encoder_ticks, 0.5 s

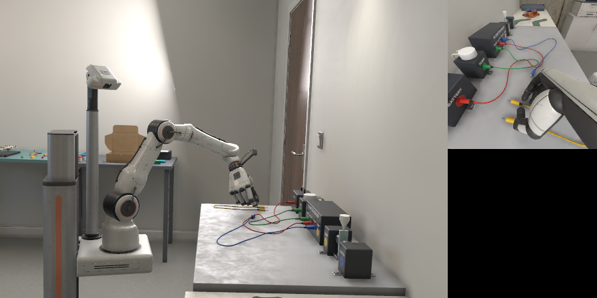R joints -27 26 85 -68 95 135, 688 116 28, 53 -7 -84, -38 -91 -16, 9, tips 24 45 155, 25 89 157, 9 62 106, -14 57 93, -30 55 85. Torso joints 299. Base. Camera 13 -1872 507, 24 96 -11, 97 -24 3
1745,2341,3018,1271,3123,3586,9,24,45,155,25,89,157,9,62,106,-14,57,93,-30,55,85,299,0,0,2048

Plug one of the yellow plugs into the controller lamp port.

1747,2342,3021,1272,3114,3591,9,24,45,155,25,89,157,8,62,106,-14,57,94,-30,55,85,299,0,0,2048
